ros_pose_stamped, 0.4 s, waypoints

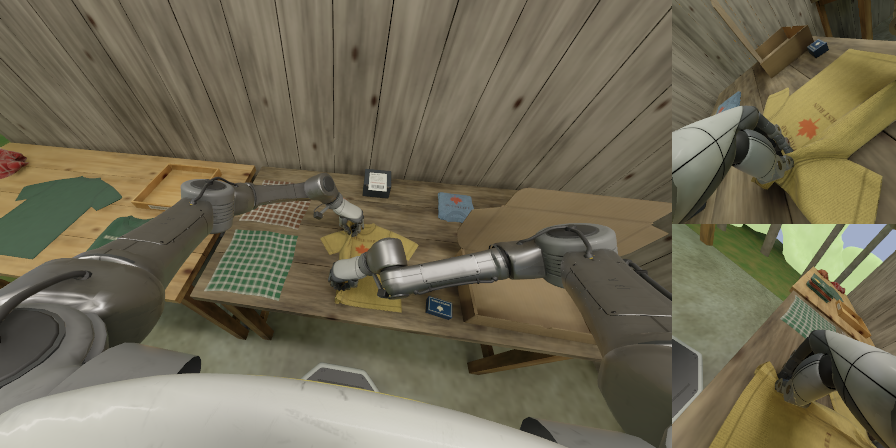R 418 31 39, 0 0 -100, 0 100 0, 0, tips 19 49 131, 19 64 135, 6 59 134, -11 57 131. L 643 33 38, 0 0 -100, 0 100 0, 0, tips 18 -47 132, 25 -62 135, 6 -60 134, -11 -56 131. Base. Head 9 52. Camera 131 11 734, 61 9 -79, 15 -99 0
right_pose: {position: {x: 0.4178, y: 0.0312, z: 0.0392}, orientation: {x: 0.002, y: -1.000, z: 0.000, w: 0.001}}
right_gripper: {position: 0.0000}
right_thumb: {thumb_x: 0.0185, thumb_y: 0.0490, thumb_z: 0.1313}
right_index: {index_x: 0.0190, index_y: 0.0635, index_z: 0.1351}
right_middle: {middle_x: 0.0065, middle_y: 0.0592, middle_z: 0.1337}
right_ring: {ring_x: -0.0111, ring_y: 0.0571, ring_z: 0.1313}
left_pose: {position: {x: 0.6430, y: 0.0330, z: 0.0376}, orientation: {x: -0.002, y: 1.000, z: 0.000, w: 0.002}}
left_gripper: {position: 0.0000}
left_thumb: {thumb_x: 0.0182, thumb_y: -0.0475, thumb_z: 0.1321}
left_index: {index_x: 0.0251, index_y: -0.0623, index_z: 0.1353}
left_middle: {middle_x: 0.0064, middle_y: -0.0599, middle_z: 0.1344}
left_ring: {ring_x: -0.0111, ring_y: -0.0557, ring_z: 0.1314}
base: {forward: 0.0000, left: 0.0000, turn_left: 0.000}
head: {pan: 0.150, tilt: 0.900}

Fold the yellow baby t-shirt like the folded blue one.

right_pose: {position: {x: 0.4180, y: 0.0325, z: 0.0697}, orientation: {x: 0.002, y: -1.000, z: 0.000, w: 0.001}}
right_thumb: {thumb_x: 0.0215, thumb_y: 0.0787, thumb_z: 0.1143}
right_index: {index_x: 0.0214, index_y: 0.0411, index_z: 0.1257}
right_middle: {middle_x: 0.0058, middle_y: 0.0516, middle_z: 0.1295}
right_ring: {ring_x: -0.0111, ring_y: 0.0566, ring_z: 0.1313}
left_pose: {position: {x: 0.6437, y: 0.0344, z: 0.0689}, orientation: {x: -0.002, y: 1.000, z: -0.001, w: 0.001}}
left_thumb: {thumb_x: 0.0222, thumb_y: -0.0791, thumb_z: 0.1149}
left_index: {index_x: 0.0211, index_y: -0.0392, index_z: 0.1247}
left_middle: {middle_x: 0.0061, middle_y: -0.0504, middle_z: 0.1295}
left_ring: {ring_x: -0.0111, ring_y: -0.0556, ring_z: 0.1314}
base: {forward: 0.0001, left: 0.0001, turn_left: 0.000}
